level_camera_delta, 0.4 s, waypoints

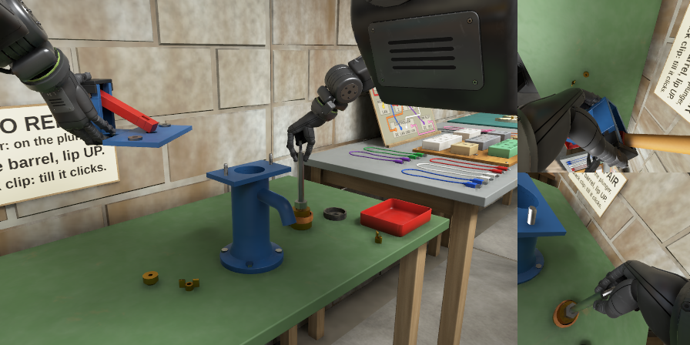R 99 228 950, 0 100 0, -88 0 48, 8, tips 11 27 104, 20 49 106, 5 47 105, -8 36 47, -18 35 43. L -280 68 665, 15 7 99, -7 -99 8, 81, tips 13 10 103, 19 -95 102, 4 -94 105, -9 -96 100, -24 -82 89. Base. Camera 414, -1 27 96, 100 2 0

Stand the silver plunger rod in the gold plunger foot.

R504500500500510500492t504522492i497487495m500494497r500500500l501499501 L501497500500500497497t503457500i498547504m500532500r501522505 B500500500
